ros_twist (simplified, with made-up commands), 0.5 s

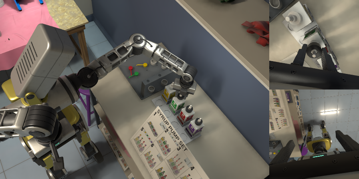R 340 -25 586, 0 0 -100, 0 -100 0, 110. L 291 639 170, 0 0 -100, 81 59 0, 37. Base. Camera 642 -20 1302, -40 36 -84, 62 78 4

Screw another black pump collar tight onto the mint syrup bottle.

right_twist: {linear: {x: 0.000, y: 0.000, z: 0.000}, angular: {x: 0.00, y: 0.00, z: 0.00}}
right_gripper: {position: 0.110}
left_twist: {linear: {x: 0.000, y: 0.000, z: -0.014}, angular: {x: 0.00, y: 0.00, z: -1.10}}
left_gripper: {position: 0.027}
cmd_vel: {linear: {x: 0.000, y: 0.000}, angular: {z: 0.000}}
